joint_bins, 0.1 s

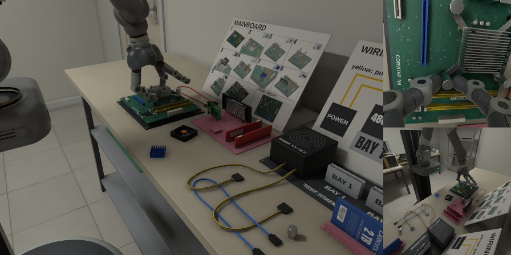R joints -9 19 9 127 -20 28 17, 504 125 60, 17 1 -98, 98 8 17, 14, tips 0 -20 176, 30 124 157, 0 17 178, -30 121 160. Torso joints 700. Camera 143 -760 434, 44 76 -47, 86 -51 -2

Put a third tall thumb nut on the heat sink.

116 128 118 127 126 130 152 0 128 129 128 128 126 130 128 126 127 128 124 131 128
